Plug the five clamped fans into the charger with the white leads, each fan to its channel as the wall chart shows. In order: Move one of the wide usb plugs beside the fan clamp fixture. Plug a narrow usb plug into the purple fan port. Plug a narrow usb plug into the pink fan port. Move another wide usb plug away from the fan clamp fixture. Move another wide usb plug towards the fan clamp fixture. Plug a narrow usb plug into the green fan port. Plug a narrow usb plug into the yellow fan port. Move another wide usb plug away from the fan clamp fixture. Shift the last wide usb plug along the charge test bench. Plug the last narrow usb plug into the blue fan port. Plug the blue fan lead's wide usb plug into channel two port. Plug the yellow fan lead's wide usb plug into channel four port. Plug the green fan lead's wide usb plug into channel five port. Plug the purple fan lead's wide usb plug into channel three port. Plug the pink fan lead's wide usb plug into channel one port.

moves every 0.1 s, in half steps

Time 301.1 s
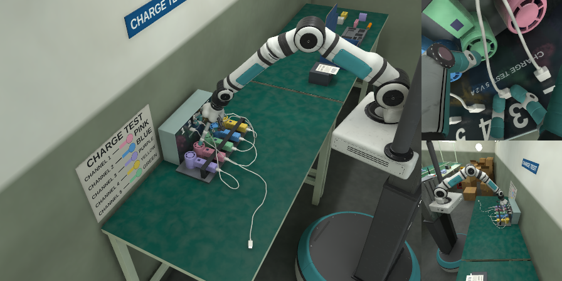C541 R472774591462590522423456546059t500466647i612464630m514537647r487537646l387464629e572653555

R508478496489500482500t500504500m505497500r494496500
R508476496487500481500t500505498m503489498r496488498
R509482497490500486500t500515493i496501504m498480494r502480494l503501502
R508492496496500492500t500524487i494502505m489475490r511476490l505502505
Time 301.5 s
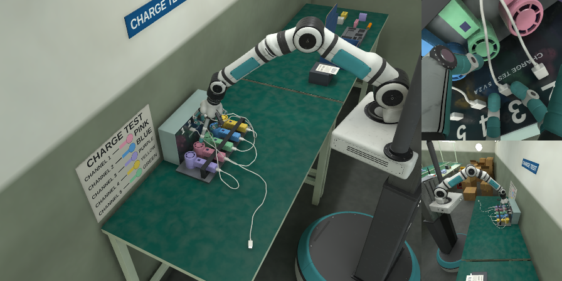C541 R474771590474595515418469549045t500473644i612464630m517528645r483527645l388464630e571653556

Rt500526484m486476487r514477487l506502505
Rt500488506i503499497m505506504r495506504l497499497
R502496501t500479512m509512508r491511508
R505486497t500478512m510514509r490514509
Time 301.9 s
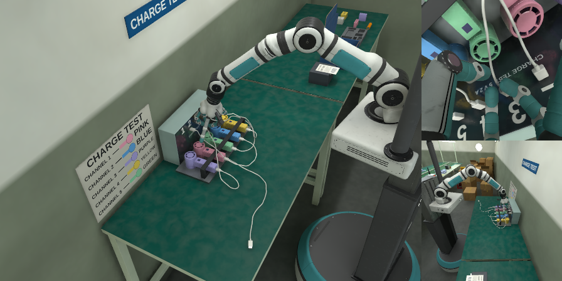C541 R474771590475596515418471549030t500478644i611464631m514519643r486519643l389464631e571654556

R511470491
R505466477t500498500
R490478457
R478490445
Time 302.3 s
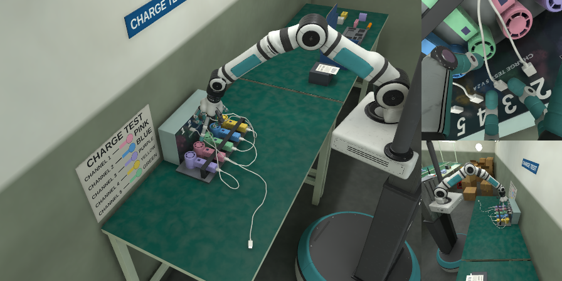C541 R474766585475596515418470549044t500470646i612464629m518524647r482524646l387464629e573650553

R474496442t500499500
R478496449
R484494459
R491496474
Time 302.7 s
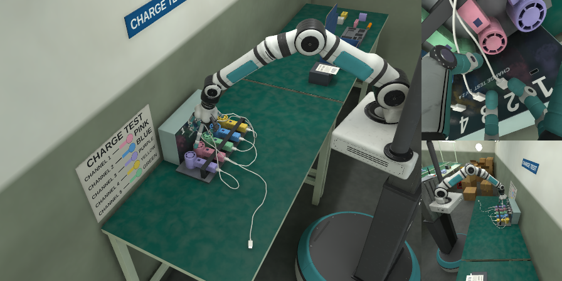C541 R468765574475596515418471549045t500469646i613464629m518524647r482524646l387464629e570652548

hold
hold
hold
hold
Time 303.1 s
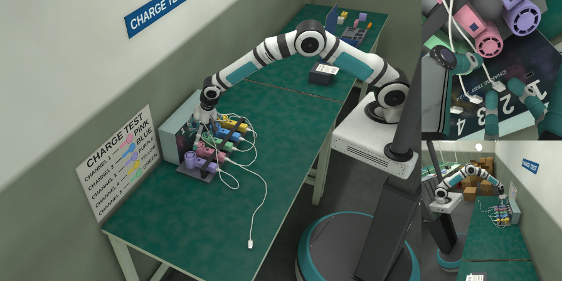C541 R468765573475596515418471549045t500469646i613464629m518524647r482524646l387464629e570652547

R510502480501490496500t500502500m499499500r501499500
R521506454502478492500t500503499m498498499l501500501
R532512424504464487500t500508497i496501503m495493497r504494498l504501503
R542518400505452483500t500501500i500499500m499499500r501499500l500500501
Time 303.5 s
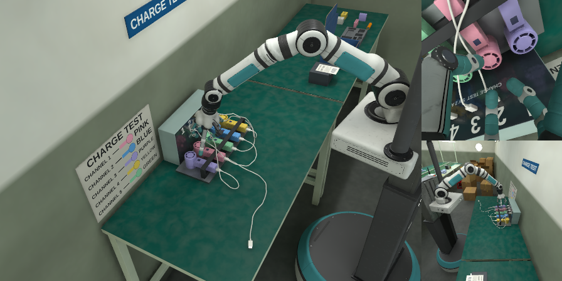C541 R471767564478597513410475536039t500473645i612464630m516522646r483523646l388464630e571651544

R548522387506444481500t500505498i498500502m497496498r503496498l502501502
R549522383504442480500t500497502i502499498m502503502r498502501l498499498
R549522383504440482500i501500499m502503501
R549522383504438482500t500496502
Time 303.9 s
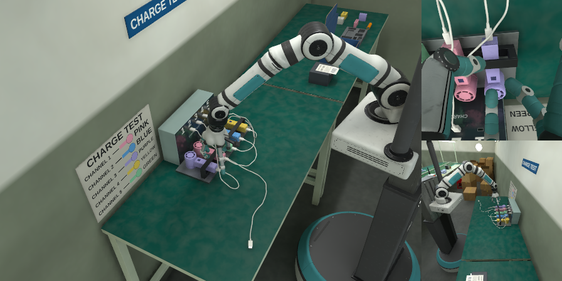C541 R481773539487599510401487494038t500473646i612463630m516522646r484522646l388464630e571648533

R549524383503438484500
R549524383503438484500
R549522383503438484500
R549522383502436486500
